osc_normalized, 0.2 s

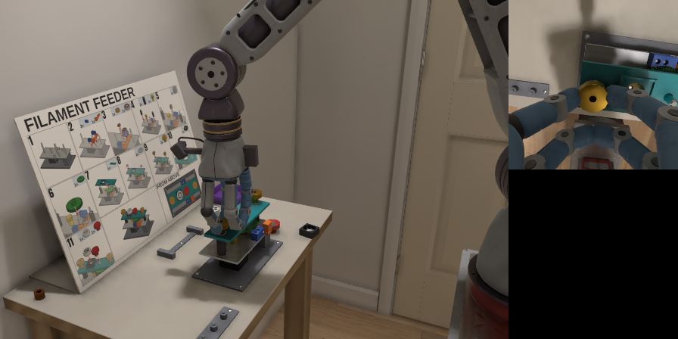R 744 138 113, -6 -1 -100, 16 -99 0, 18, tips 18 -17 145, 18 17 145, -18 4 139, -18 -4 140. Base. Camera 396 762 495, 41 -83 -37, -90 -44 -1

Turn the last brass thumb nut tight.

[-0.002, 0.019, 0.000, -0.003, 0.003, -0.320, 0.94, 0.000, 0.000, 0.000, 0.000, 0.000, 0.000, 0.000, 0.000, 0.000, 0.000, 0.000, 0.000, 0.000, 0.000, 0.000]
